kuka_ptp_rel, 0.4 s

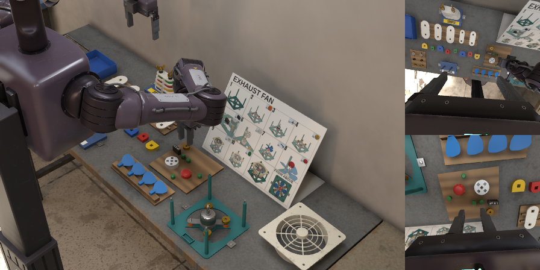R joints 71 23 -92 79 -76 -16 149, 490 -86 127, 0 0 -100, 9 100 0, 34. L joints 136 20 -124 91 -75 42 153, 511 116 467, 0 0 -100, 0 -100 0, 110. Torso joints 924. Base. Camera -576 -1173 1452, 55 52 -65, 68 -73 -1

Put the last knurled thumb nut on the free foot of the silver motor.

R: PTP_REL {A1 -2.33, A2 -17.92, A3 -3.09, A4 -29.31, A5 6.09, A6 3.67, A7 -11.36}
L: PTP_REL {A1 0.04, A2 -0.03, A3 0.09, A4 0.09, A5 -0.03, A6 -0.01, A7 0.13}
